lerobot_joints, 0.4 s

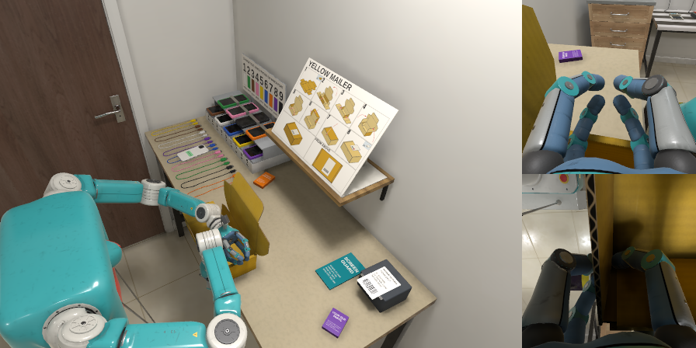R joints 75 42 -67 111 -97 93 -53, 403 -120 870, -1 0 -100, 71 -70 -1, 11, tips 0 -11 119, 12 0 119, 0 14 120, -7 0 117. L joints 59 20 -52 86 -85 25 -82, 500 -142 973, 17 -98 -14, -67 -22 71, 18, tips 0 16 123, 15 0 123, 0 -15 123, -16 0 123. Torso joints 387. Base. Camera 242 -761 1900, 35 67 -65, 89 -46 0
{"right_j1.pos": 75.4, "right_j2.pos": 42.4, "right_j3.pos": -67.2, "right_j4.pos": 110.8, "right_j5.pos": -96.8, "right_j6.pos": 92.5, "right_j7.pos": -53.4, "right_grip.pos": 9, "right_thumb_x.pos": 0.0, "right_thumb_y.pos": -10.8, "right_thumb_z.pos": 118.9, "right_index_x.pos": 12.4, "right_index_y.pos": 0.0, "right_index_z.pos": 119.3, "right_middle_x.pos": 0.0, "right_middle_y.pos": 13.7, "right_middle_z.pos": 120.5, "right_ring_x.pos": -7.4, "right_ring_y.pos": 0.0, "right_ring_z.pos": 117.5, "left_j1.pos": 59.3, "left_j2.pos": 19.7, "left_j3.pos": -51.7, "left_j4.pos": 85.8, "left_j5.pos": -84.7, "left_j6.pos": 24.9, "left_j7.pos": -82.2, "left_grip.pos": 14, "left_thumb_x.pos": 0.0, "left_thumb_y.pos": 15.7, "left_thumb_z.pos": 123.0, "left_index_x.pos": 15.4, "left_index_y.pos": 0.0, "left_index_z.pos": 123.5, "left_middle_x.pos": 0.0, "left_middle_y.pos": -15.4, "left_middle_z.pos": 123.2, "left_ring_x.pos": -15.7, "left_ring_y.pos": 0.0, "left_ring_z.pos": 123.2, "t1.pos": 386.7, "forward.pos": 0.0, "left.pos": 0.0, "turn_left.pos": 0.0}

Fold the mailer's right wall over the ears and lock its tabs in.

{"right_j1.pos": 75.2, "right_j2.pos": 42.3, "right_j3.pos": -67.4, "right_j4.pos": 110.7, "right_j5.pos": -97.0, "right_j6.pos": 92.4, "right_j7.pos": -53.5, "right_grip.pos": 8, "right_thumb_x.pos": 0.0, "right_thumb_y.pos": -12.9, "right_thumb_z.pos": 119.4, "right_index_x.pos": 11.5, "right_index_y.pos": 0.0, "right_index_z.pos": 118.6, "right_middle_x.pos": 0.0, "right_middle_y.pos": 9.2, "right_middle_z.pos": 117.9, "right_ring_x.pos": -9.7, "right_ring_y.pos": 0.0, "right_ring_z.pos": 118.0, "left_j1.pos": 64.6, "left_j2.pos": 23.7, "left_j3.pos": -60.6, "left_j4.pos": 85.5, "left_j5.pos": -70.6, "left_j6.pos": 17.0, "left_j7.pos": -89.0, "left_grip.pos": 14, "left_thumb_x.pos": 0.0, "left_thumb_y.pos": 15.0, "left_thumb_z.pos": 123.1, "left_index_x.pos": 14.9, "left_index_y.pos": 0.0, "left_index_z.pos": 123.0, "left_middle_x.pos": 0.0, "left_middle_y.pos": -15.6, "left_middle_z.pos": 123.3, "left_ring_x.pos": -15.8, "left_ring_y.pos": 0.0, "left_ring_z.pos": 123.2, "t1.pos": 388.1, "forward.pos": 0.1, "left.pos": 0.0, "turn_left.pos": 0.0}
